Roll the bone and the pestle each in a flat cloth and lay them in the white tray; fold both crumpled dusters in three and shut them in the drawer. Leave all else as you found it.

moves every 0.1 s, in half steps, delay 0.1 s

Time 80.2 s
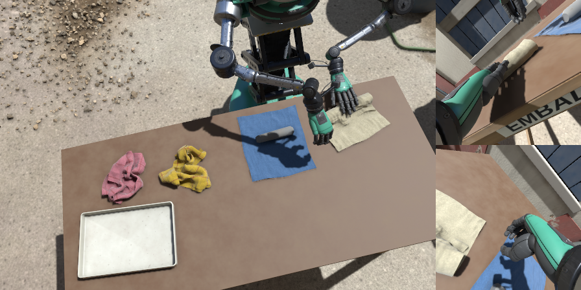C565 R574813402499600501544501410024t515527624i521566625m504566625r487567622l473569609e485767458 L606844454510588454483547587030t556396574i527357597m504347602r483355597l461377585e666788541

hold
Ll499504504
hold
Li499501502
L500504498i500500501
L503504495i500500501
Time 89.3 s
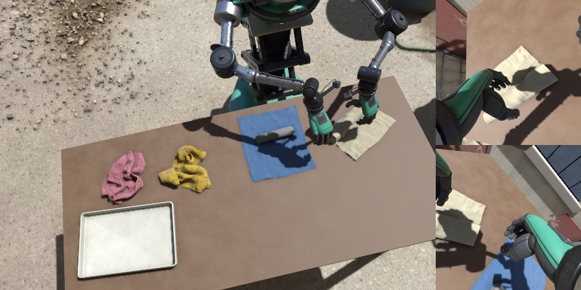C565 R574813402499600501544501410024t515527624i521566625m504566625r487567622l473569609e485768458 L613818427476592530444462573064t515493625i521414625m504413625r487413621l472411609e650783506

L501522494528498520500
L503524497526500520500
L503526497523500517500
L503528497517500514500
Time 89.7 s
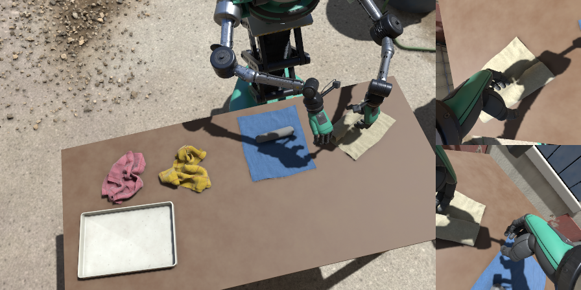C565 R574813402499600501544501410024t515527624i521566625m504566625r487567622l473569609e485768458 L613822427463580547451440563064t515493625i521414625m504413625r487413621l472411609e645782501

L502524498510500508500
L502520500505500503500
L502514500
L500510500
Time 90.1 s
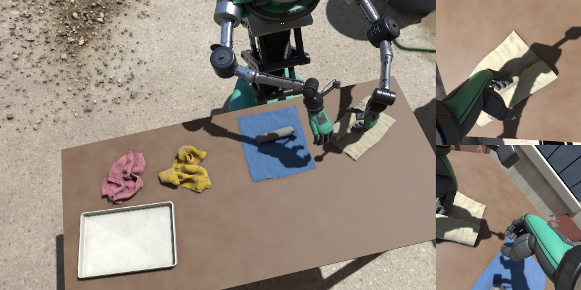C565 R574813402499600501544501410024t515527624i521566625m504566625r487567622l473569609e485768458 L613827426459574553454433558064t515493625i521414625m504413625r487413621l472411609e641783498

hold
hold
hold
L500500502t500497500i500505500m500504500r500505500l500505500
L500502502t500492500i500510500m500510500r500510500l500510500
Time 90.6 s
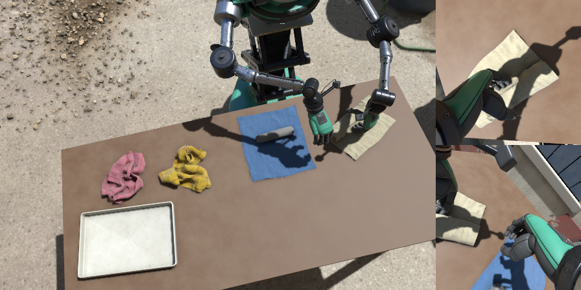C565 R574813402499600501544501410024t515527624i521566625m504566625r487567622l473569609e485768458 L613828426459574553454433558064t515493625i521414625m504414625r487413621l472412609e641783498

L497502503t500490500i500512500m500512500r500512500l500511500
L497502503t500490500i500512500m500512500r500512500l500511500
L497504503t500490500i500512500m500512500r500512500l500512500
Lt500490500i500512500m500512500r500512500l500512500
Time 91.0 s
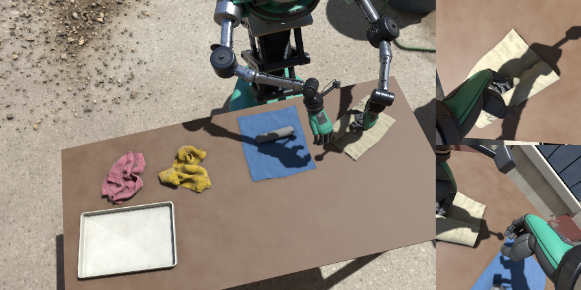C565 R574813402499600501544501410024t515527624i521566625m504566625r487567622l473569609e485768458 L613828427459574553454433558039t515482625i521428625m504428625r487428622l472426609e641783499

L500504502t500489500m500511500r500511500
L500504502t500489500i500506500m500506500r500505500l501506500
L497504503t500494500i500504500m500504500r500503500
L497502503t500498499i500501499r500502500l500503500
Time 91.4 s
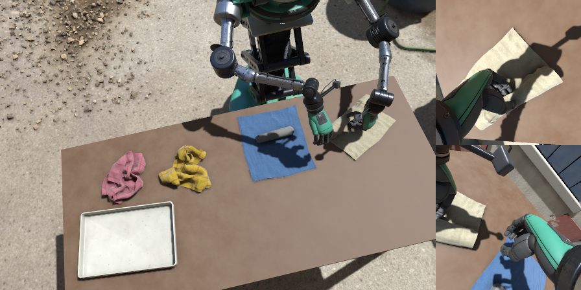C565 R574813402499600501544501410024t515527624i521566625m504566625r487567622l473569609e485768458 L612829427459575553454433559017t515471625i521439626m504439626r487439622l472437609e641784499

L497506503t501490497i500505499m500505499r500508500l500507500
Lt501483495i499508498m500506498
L497508503
Lt501490498i500503499m500503499
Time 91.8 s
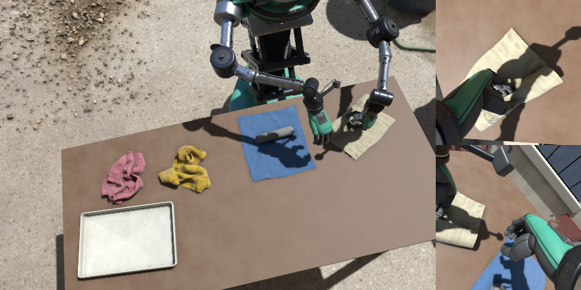C565 R574813402499600501544501410024t515527624i521566625m504566625r487567622l473569609e485767458 L612829427459575552454433559010t515468624i521443625m504442625r487446622l472444610e641784499

L497512505t501496499i501500500l500501500
Lr500501500
L499512504t500498500i500498501m500499501l500501500
hold
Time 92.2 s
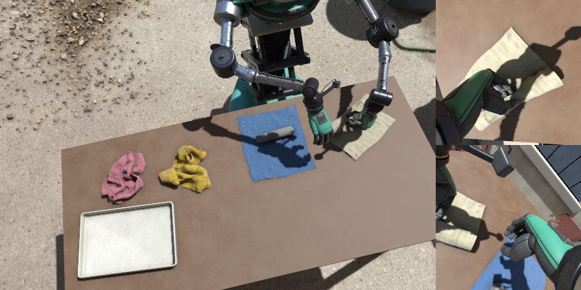C565 R574813402499600501544501410024t515527624i521566625m504566625r487567622l473569609e485768458 L612829428459574553454433559009t515469624i521444625m504444625r487447622l472445609e641784499

hold
Lr500501500l500501500
Lm500501500
Lt501494499
hold
Li500501500
hold
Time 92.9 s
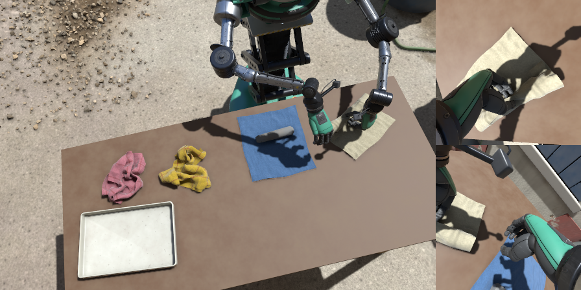C565 R574813402499600501544501410024t515527624i521566625m504566625r487567622l473569609e485768458 L612830428459574553454433559012t514471625i521443625m504444626r487449622l472447609e641784499

hold
L499508504t501495499i500498500m500498500r500498500l500498500
L499506504t501501499i500491500m500491500r500489501l499493501
L497506505498500498500t501508499i500485500m500486500r500484501l499481501
L497504505497498497500t500510500i500484500m500484500r500482500l499480500e510500508
L497500505495498497500t500509500m500489500l501485499
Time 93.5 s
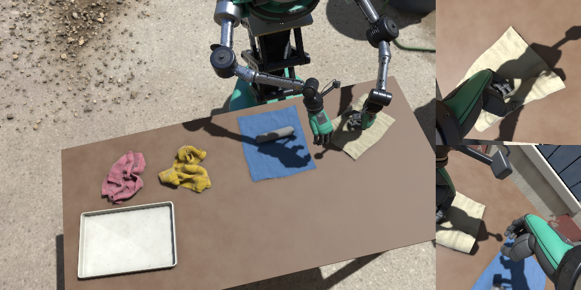C565 R574813402499600501544501410024t515527624i521566625m504566625r487567622l473569609e485768458 L611830428459575552454434559028t515476624i521432625m504433626r487436623l471434611e642785500

L497496505495500497500t500507500m500494500r500491499l502493499
L497496505497500497500t500502500m500495500l501497499
L497496503497500497500
L497496503t500498500
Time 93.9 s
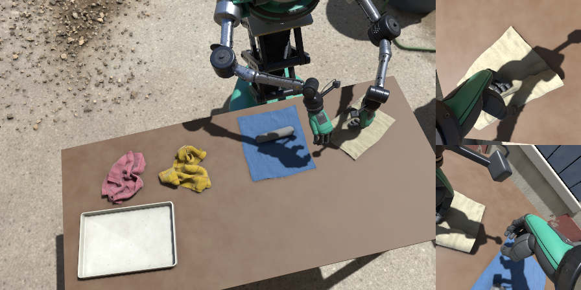C565 R574813402499600501544501410024t515527624i521566625m504566625r487567622l473569609e485767458 L611830429461577550452437560044t515483625i521425625m504424625r487425622l473423609e644785501

L497496505497500497500m500501500
L497496505497500497500
L497498505495500497500
L497500505495500495500
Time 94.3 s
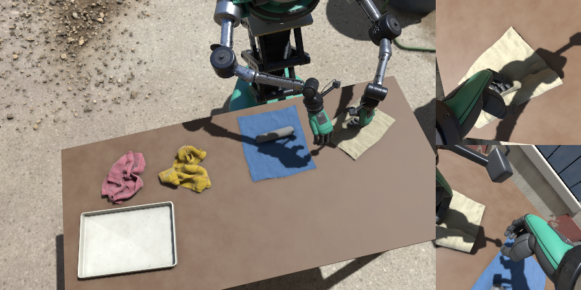C565 R574813402499600501544501410024t515527624i521566625m504566625r487567622l473569609e485767458 L610829430462579548451439562042t515482625i521425625m504425625r487424622l472422609e645785503

L497502505495500495500
L495502503495500495500
L495502503495500497500
L497502503495500497500
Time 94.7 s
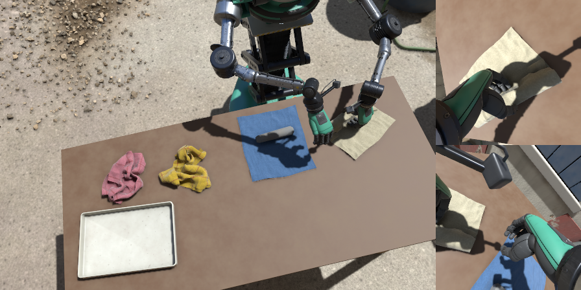C565 R574813402499600501544501410024t515527624i521566625m504566625r487567622l473569609e485767458 L610830430465582545448443564042t515482625i521425625m504425625r487424622l472422609e646786504

hold
L500500502498500498500
hold
hold
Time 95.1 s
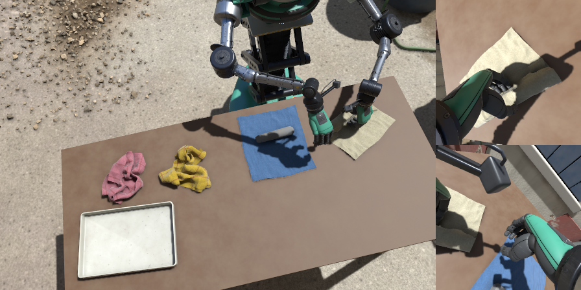C565 R574813402499600501544501410024t515527624i521566625m504566625r487567622l473569609e485767458 L610830431466584543448446566042t515482625i521425625m504425625r487424622l472422609e647786505

hold
Lt500494500i500505500m500506500r500506500l500506500
Lt500488500i500511500m500511500r500511500l500512500
Lt500488500i500512500m500512500r500512500l500513500
Lt500497499i500502499m500501499r500506500l500505500
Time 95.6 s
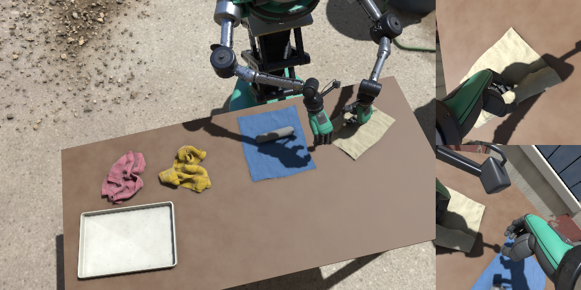C565 R574813402499600501544501410024t515527624i521566625m504566625r487567622l473569609e485767458 L610830431466584543448446566027t515474625i521432626m504432625r487432622l472431609e647786505

Lt501487497i500506499m500504499r500505500l500504500
L500502502t502479494i500510497m500506498r500504500l500503500
Lt502477493i500511497m500507498
Lt502482495i499508498m500505499
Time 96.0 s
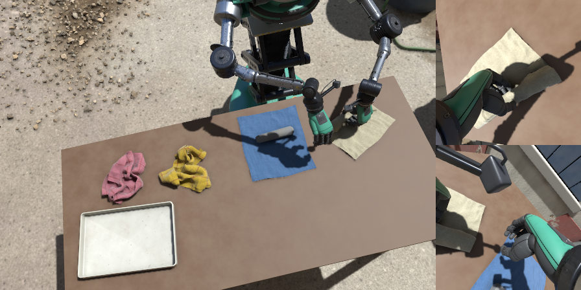C565 R574813402499600501544501410024t515527624i521566625m504566625r487567622l473569609e485767458 L610830431466584543448446566023t515473625i521435625m504435625r487437622l472437609e647786505

L500504502t501487497i499504499m500503499
L500506502t501491498i500503500m501502500
hold
L500508502t501489498
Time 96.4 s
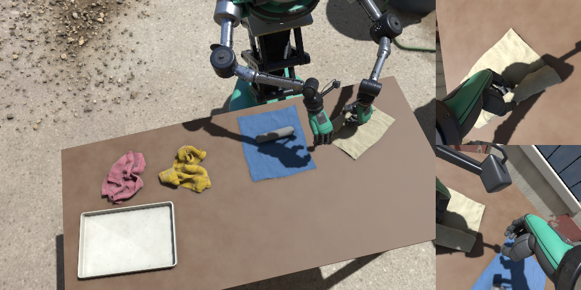C565 R574813402499600501544501410024t515527624i521566625m504566625r487567622l473569609e485767458 L610830431466584543448446566023t515474625i521436625m504435625r487438622l472438609e647786505

Lt501487497i500504499m500503499r500502500l501501500
Lt501486496i500505498
Lt501484496m500503499
hold
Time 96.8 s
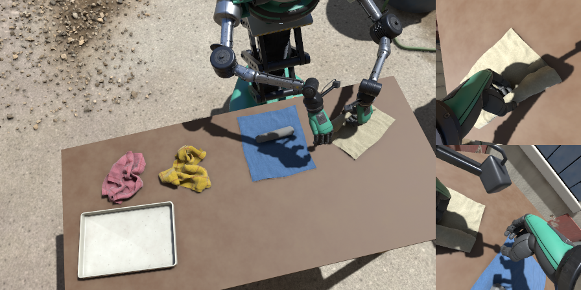C565 R574813402499600501544501410024t515527624i521566625m504566625r487567622l473569609e485767458 L610830431466584543448446566023t515474625i521436625m504436625r487439622l473439609e647786505

Lt501486497i499504499
Lt500487497
Lt500488498i500503500m500502500
Lt501487497i500504499
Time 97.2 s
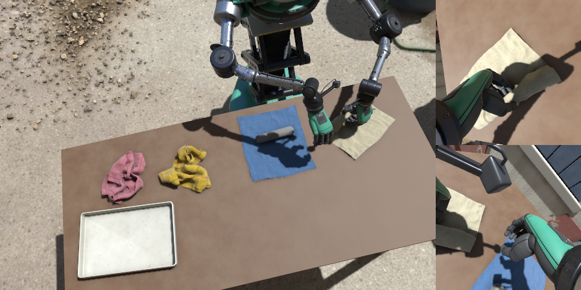C565 R574813402499600501544501410024t515527624i521566625m504566625r487567622l473569609e485767458 L609830431466584543448446566023t515474625i521436625m504436625r487439622l473439609e647786505

Lt501485497
Lt501484496i500505499m500502499
Lt501483496m500503499
Lt501482496i500506499
Lt501481495i500507498
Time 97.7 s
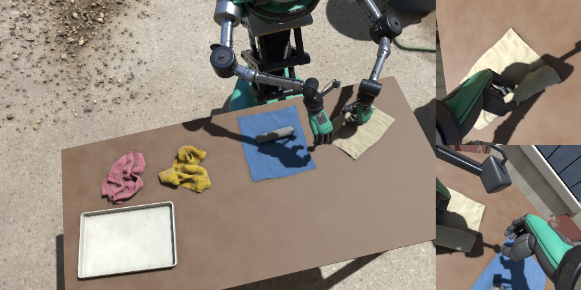C565 R574813402499600501544501410024t515527624i521566625m504566625r487567622l473569609e485767458 L609830431466584543448446566023t515474625i521436625m504437625r487440622l473439609e647786505

L500508502500500500500t501480495m500504499r500502499
Lt501484496i500505498m500503499
L499506504498502498500t500488497i500503499m500502499
L497506503495506497500
L495504505491510494500t501486497i500504500
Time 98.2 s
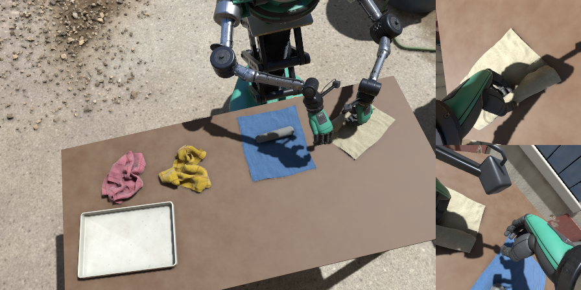C565 R574813402499600501544501410024t515527624i521566625m504566625r487567622l473569609e485767458 L609830431467585542448447567022t515474625i521437625m504437625r487440622l473439609e647786505

L494504509489512494500t501485496i500505499
L494502509488514491500t501486497
L492502509486516491500t500489498i499504499m500501500
L492502510486516491500
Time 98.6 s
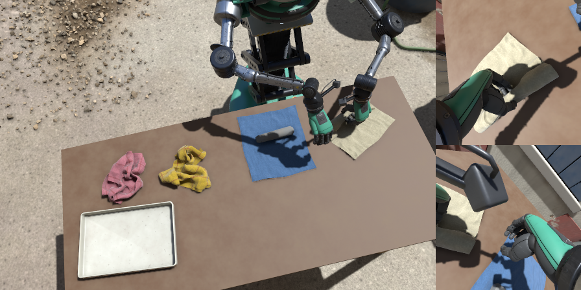C565 R574813402499600501544501410024t515527624i521566625m504566625r487567622l473569609e485767458 L609829432475590537451455575022t516473625i521435625m504437625r487441621l473439609e649787507

L492502510486516491500t499488498i500505499m500502500
L494502511486516491500t500487497i500506499
L494502509485516493500t499490498i500506499l500501500
L494504511485516493500t499490497
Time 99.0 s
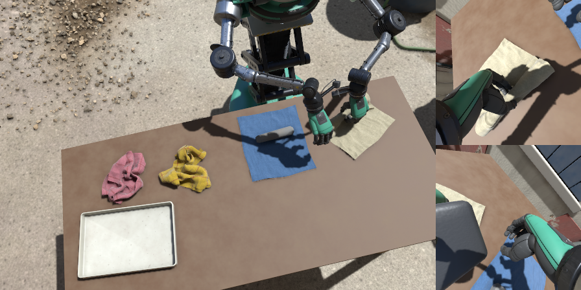C565 R574813402499600501544501410024t515527624i521566625m504566625r487567622l473569609e485767458 L608829433485594529457467584022t517472625i521434626m504437625r487441621l473439609e651787510

L496504511483516494500r500501500
L496504511483516494500
L497504512483516494500
L497504512485516495500t498490498
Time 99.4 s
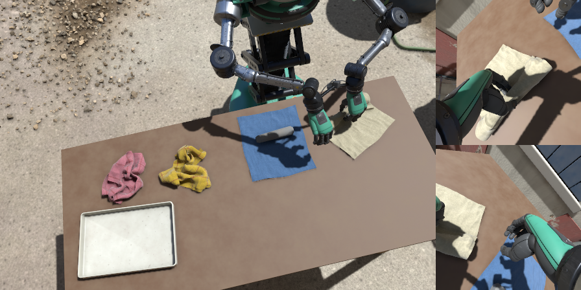C565 R574813402499600501544501410024t515527624i521566625m504566625r487567622l473569609e485767458 L607829434492598519465479591022t518472625i520433626m504437625r487442621l473440609e654787514

L497504512485516495500
L496506509485516495500
L496506509485514495500
L498506508489512496500
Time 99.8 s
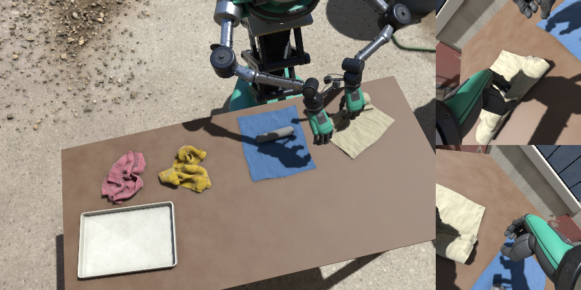C565 R574813402499600501544501410024t515527624i521566625m504566625r487567622l473569609e485767458 L606828435497600509474491596022t519472625i520432626m504438625r487442621l473440609e658787519

L498506508493510496500
L499508506496506499500
L499508504498504500500
hold
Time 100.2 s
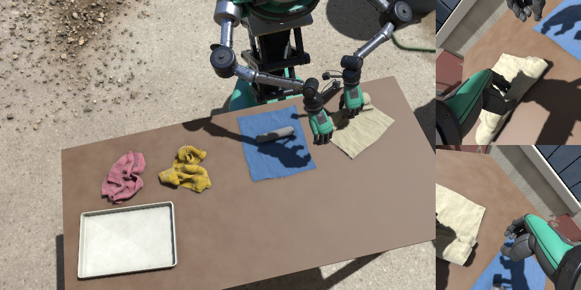C565 R574813402499600501544501410024t515527624i521566625m504566625r487567622l473569609e485767458 L606828436499600504479496598022t519472625i520432626m504438625r487442621l473440609e659787522

hold
L502506502500498500500
L502504502500494500500t497496499i501503499m500496501r500494501l499495501
L502504502502488500500t496508500i501493500m500486501r500483501l498484501e497498493
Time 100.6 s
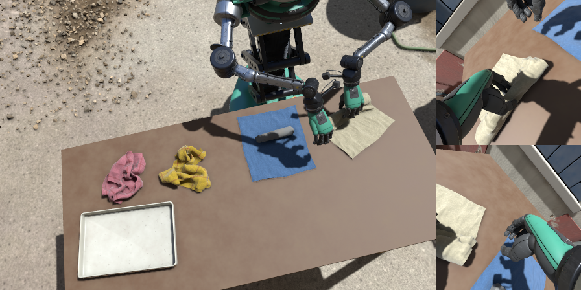C565 R574813402499600501544501410024t515527624i521566625m504566625r487567622l473569609e485767458 L606828436499600503478497598022t519472625i520432626m504438625r487442621l473440609e660787522

L499502504502486498500t496516499i500487499m500481500r501479500l499484501
L500496502500484498500t497517499i500486499m500485499r501486500l500485500
L497494503500484500500t499510499i500492499r500490499l502489499
L500494502500484500500t500504500m500497500
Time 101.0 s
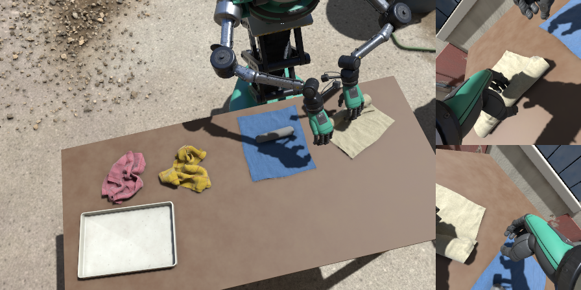C565 R574813402499600501544501410024t515527624i521566625m504566625r487567622l473569609e485768458 L606828437499600503469497595053t515487624i521419625m504419625r488422622l471421610e659787521

L500498502500484500500l501496499
L500500500500484500500
L500502500500484500500
L500502500500484498500
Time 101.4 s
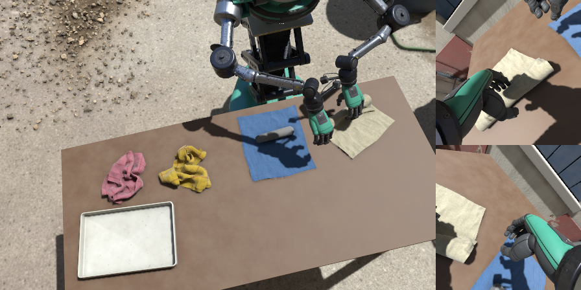C565 R574813402499600501544501410024t515527624i521566625m504566625r487567622l473569609e485767458 L606828437498600503458496591056t515489624i521418625m504418625r487417621l473415609e657789519

L500502500500484498500
L500502498500484500500
L502504498500486500500
L500506500500490500500
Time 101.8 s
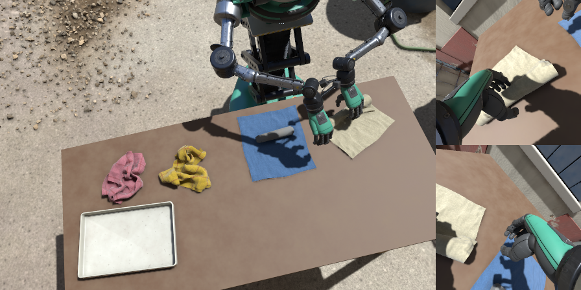C565 R574813402499600501544501410024t515527624i521566625m504566625r487567622l473569609e485767458 L606828437498600503448496585056t515489624i521418625m504418625r487417621l473415609e655790517

L500508500500494500500
L500508500
L500508500
L500510502
